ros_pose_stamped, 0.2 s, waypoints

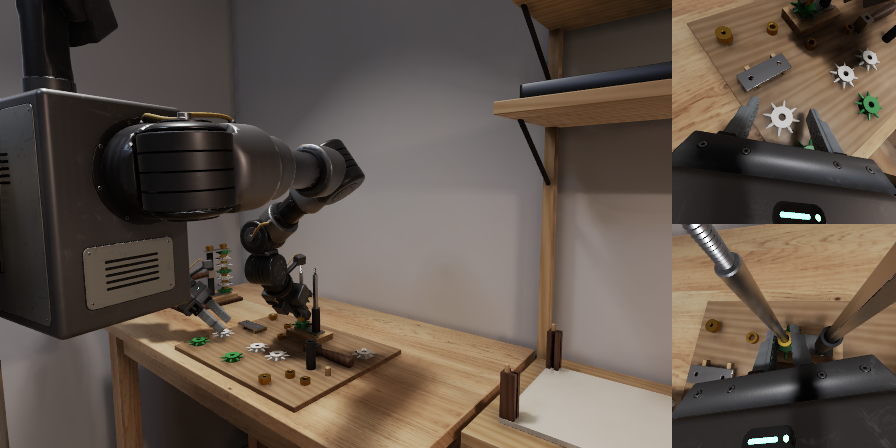R 606 -10 67, 70 6 -71, 8 -100 0, 19. L 495 163 48, 41 -58 -71, -82 -57 0, 67. Base. Camera -258 -667 418, 84 53 -11, 53 -84 -2
right_pose: {position: {x: 0.6062, y: -0.0103, z: 0.0673}, orientation: {x: -0.923, y: -0.038, z: -0.382, w: 0.017}}
right_gripper: {position: 0.0187}
left_pose: {position: {x: 0.4947, y: 0.1633, z: 0.0475}, orientation: {x: 0.819, y: -0.428, z: 0.340, w: 0.176}}
left_gripper: {position: 0.0668}
base: {forward: 0.0000, left: 0.0000, turn_left: 0.000}

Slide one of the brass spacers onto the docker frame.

right_pose: {position: {x: 0.6055, y: -0.0096, z: 0.0621}, orientation: {x: -0.923, y: -0.039, z: -0.383, w: 0.018}}
right_gripper: {position: 0.0287}
left_pose: {position: {x: 0.4942, y: 0.1633, z: 0.0477}, orientation: {x: 0.818, y: -0.428, z: 0.340, w: 0.176}}
base: {forward: -0.0001, left: 0.0000, turn_left: 0.000}
